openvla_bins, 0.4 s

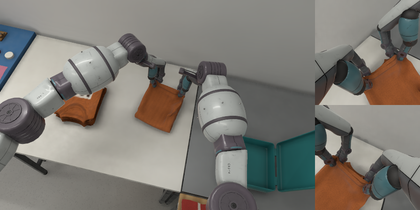R 105 -55 1064, -35 65 67, 10 -69 72, 0, tips 22 51 152, 30 71 155, 6 66 154. L -9 -101 1078, -1 73 68, -61 54 -58, 0, tips 22 -50 153, 30 -69 155, 5 -69 154. Base. Camera 986, 7 -47 -88

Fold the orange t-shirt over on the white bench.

129 132 144 120 125 127 0 128 128 128 128 128 128 128 128 128 129 133 145 125 126 129 1 128 128 128 128 128 128 128 128 128 128 128 128
